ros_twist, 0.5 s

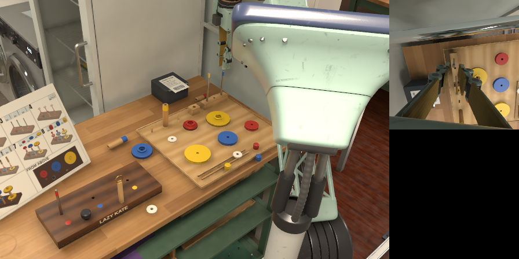R 819 -462 195, 0 0 -100, -97 25 0, 22. Base. Camera -236 603 1012, 59 -52 -62, -64 -77 4

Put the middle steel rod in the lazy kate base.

twist: {linear: {x: 0.000, y: -0.001, z: -0.134}, angular: {x: 0.00, y: 0.00, z: 0.00}}
gripper: {position: 0.022}
cmd_vel: {linear: {x: 0.000, y: 0.000}, angular: {z: 0.000}}
